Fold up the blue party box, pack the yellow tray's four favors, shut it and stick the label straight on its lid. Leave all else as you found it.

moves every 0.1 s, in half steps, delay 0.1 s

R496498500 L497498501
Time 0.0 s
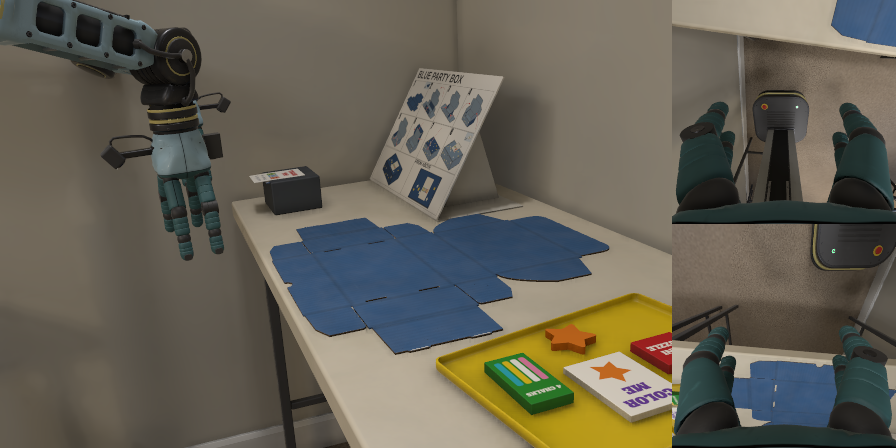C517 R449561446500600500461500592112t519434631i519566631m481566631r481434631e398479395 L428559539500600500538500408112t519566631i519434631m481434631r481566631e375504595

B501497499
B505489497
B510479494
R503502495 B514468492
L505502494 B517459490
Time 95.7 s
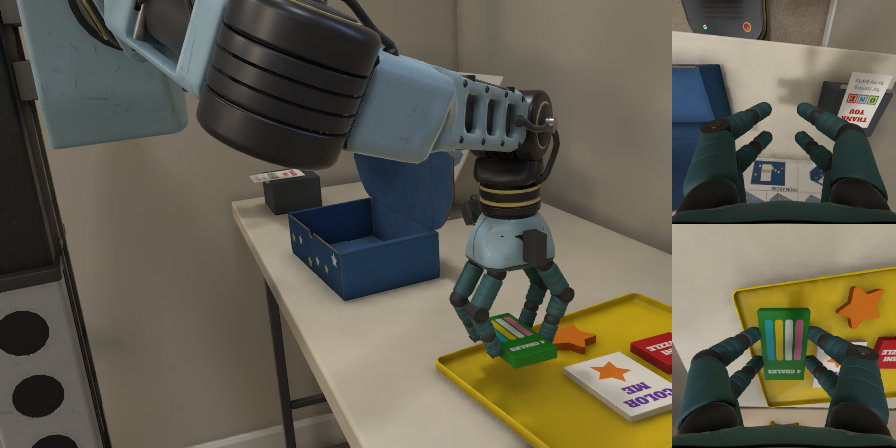C517 R538580410500600500595500531045t519469631i519531631m481531631r481469631e494509350 L470551562500600500464500593025t519521631i519479631m481479631r481521631e396490580

R438454634500496500500
R435460637503496499500
R434464639503496499500
R431468640504496500500
R431474640504496500500
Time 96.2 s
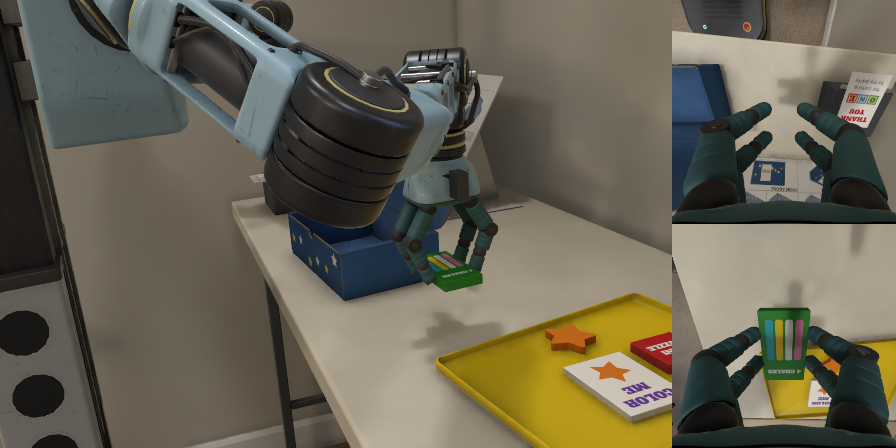C517 R524571442500600501594499534045t519469631i519531631m481531631r481469631e502524366 L470551562500600500464500593025t519521631i519479631m481479631r481521631e396490580

R430478642504496500500e540546621
R432484643503496499500e547522629
R436488644e549500634
R442492645500496500500e545484643
R450494647499496502500e531478650
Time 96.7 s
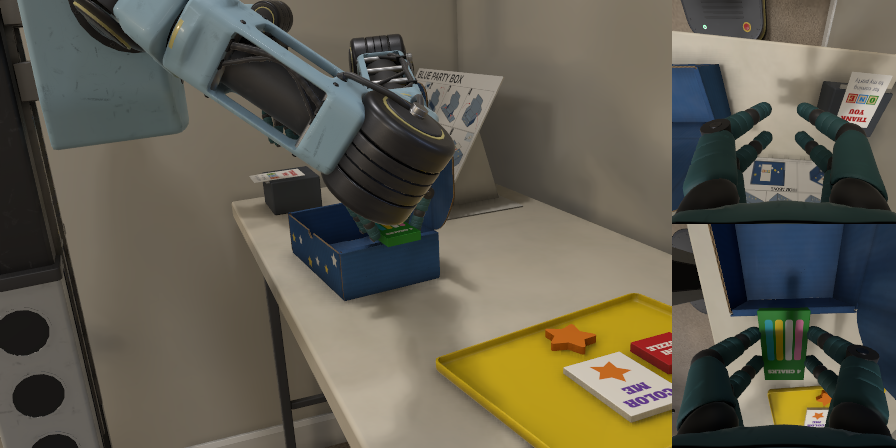C517 R511568470501600501593499536045t519469631i519531631m481531631r481469631e511529395 L470551562500600500464500593025t519521631i519479631m481479631r481521631e396490580

R456498639497498501500e512482647
R471498599
hold
R496498513502500501500
R498500499
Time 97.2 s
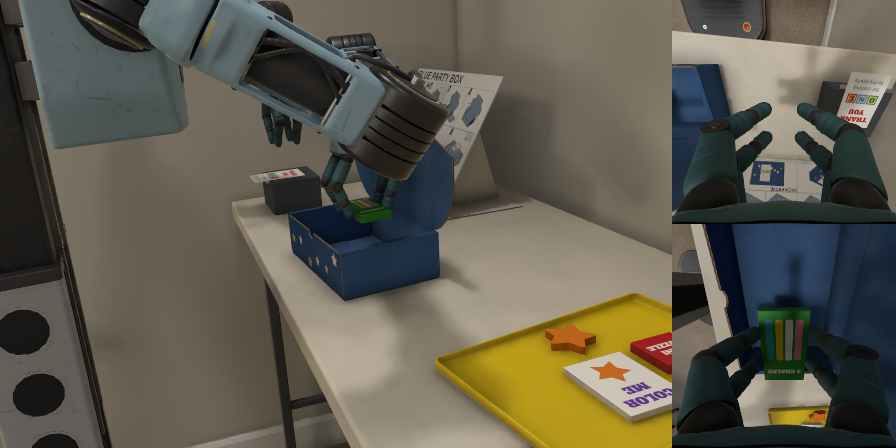C517 R505568489501600499593500537045t519469631i519531631m481531631r481469631e513526415 L470551562500600500464500593025t519521631i519479631m481479631r481521631e396490580

hold
R498500499502500501500
R498524499
R499566497
R500604496
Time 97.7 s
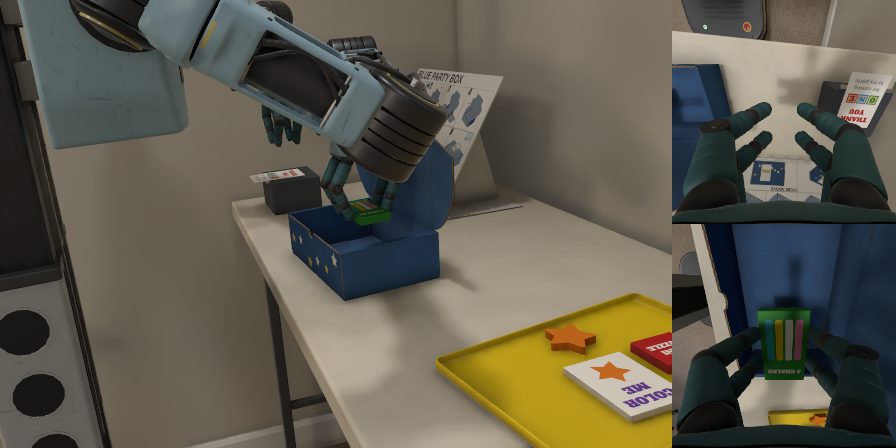C517 R505572490500600500593500537045t519469631i519531631m481531631r481469631e512528414 L470551562500600500464500593025t519521631i519479631m481479631r481521631e396490580

R500624496
R499610497
R499576497
R499538497
R499514497
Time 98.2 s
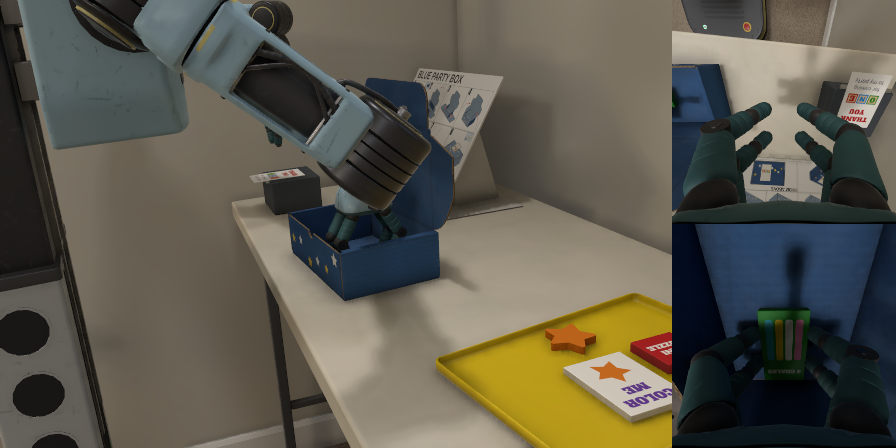C517 R505592490500600500593500537045t519469631i519531631m481531631r481469631e507533413 L470551562500600500464500593025t519521631i519479631m481479631r481521631e396490580

hold
R499500497
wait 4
R500498496
hold
hold
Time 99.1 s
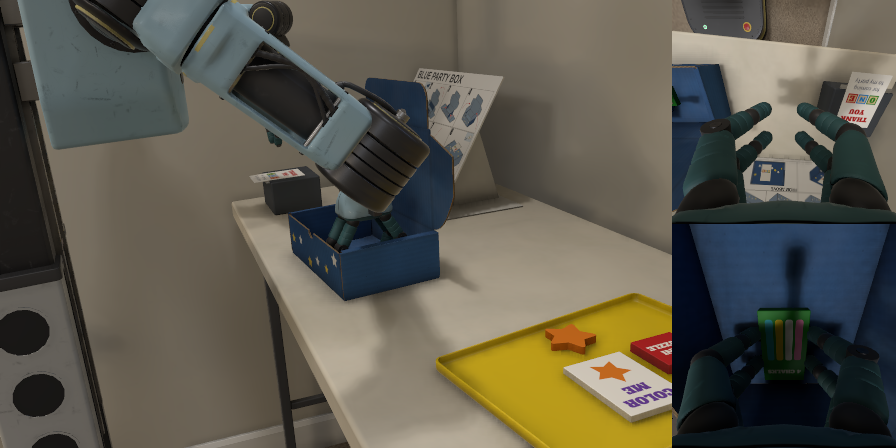C517 R506593489500600500593500537045t519469631i519531631m481531631r481469631e507534413 L470551562500600500464500593025t519521631i519479631m481479631r481521631e396490580

hold
Rt500505499i500491498m500491498r500509498
R501500498t500502500i500497500m500497500r500503500
Rt500499500i500501500m500501500r500499500
R499498497t500497500i500503500m500503500r500497500
R498494499t500495500i500505500m500505500r500495500
R498486499t500495500i500505500m500505500r500495500
R499458497i500503500e513484502
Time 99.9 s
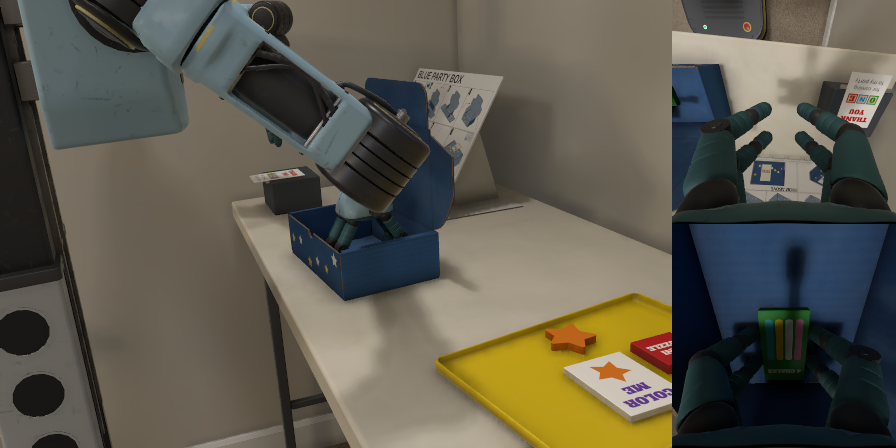C517 R506592489500600500593500537053t519465631i519535631m481535631r481466631e507533413 L470551562500600500464500593025t519521631i519479631m481479631r481521631e396490580

R499428493m500502500e521476499
R502400477504504497500
R507386452506512492500
R523392415512534488500
R538410383517554488500
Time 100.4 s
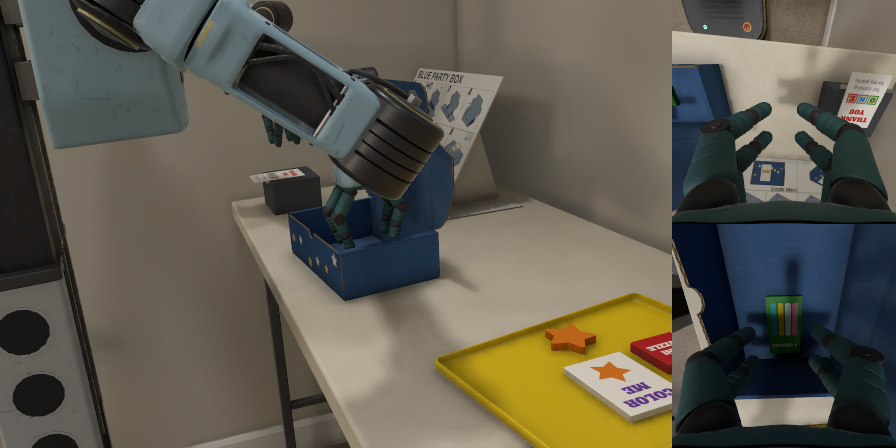C517 R507575485503600503594496533058t519463631i519537631m481537631r481463631e512529405 L470551562500600500464500593025t519521631i519479631m481479631r481521631e396490580

R557434361518570491500
R571454355517576497500
R585474359512576503500e472460354
R598492365507576508500e468452372
R609506373502574514500
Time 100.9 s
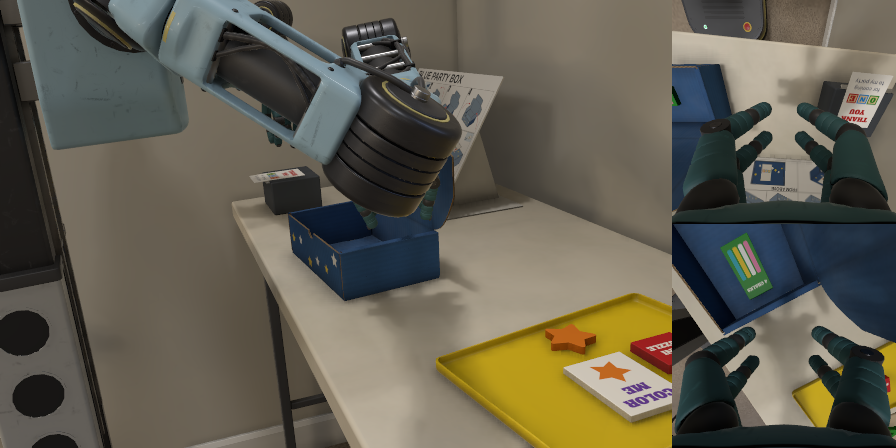C517 R521563457510599512598492482058t519463631i519537631m481537631r481463631e508522373 L470551562500600500464500593025t519521631i519479631m481479631r481521631e396490580

R619516381499574517500
R626524389494572517500
R630528398491574518500
R634532404490574515500
R636534410490574513500
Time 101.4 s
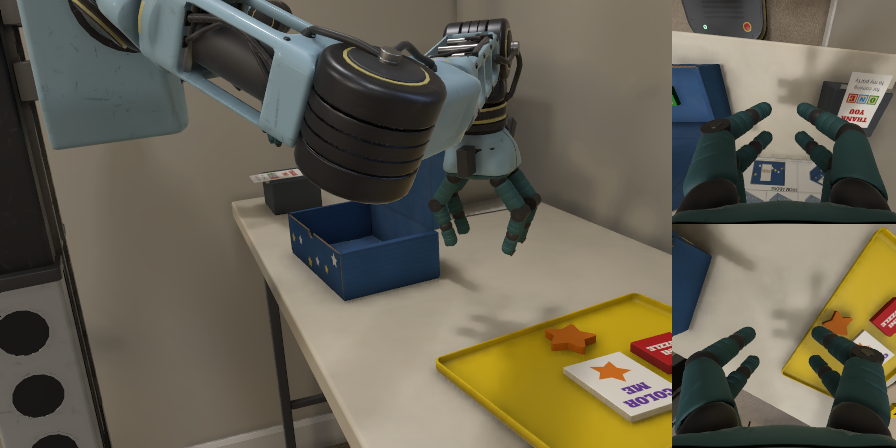C517 R550568431500600506571504429058t519463631i519537631m481537631r481463631e506517365 L470551562500600500464500593025t519521631i519479631m481479631r481521631e396490580

R634536413490572506500
R634538413492568503500
R634540413493552497500
R627540419494532495500
R587528442
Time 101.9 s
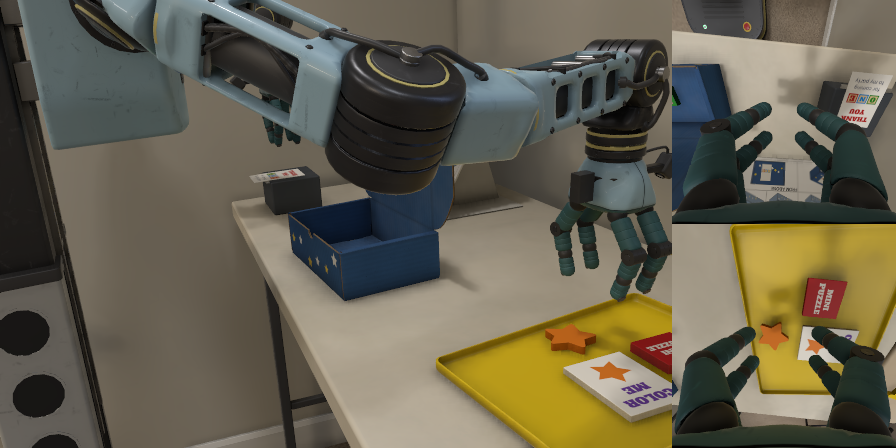C517 R576575414498600502535502406058t519463631i519537631m481537631r481463631e512518376 L470551562500600500464500593025t519521631i519479631m481479631r481521631e396490580

R543514470
hold
hold
R500498500499500497500
R500500500
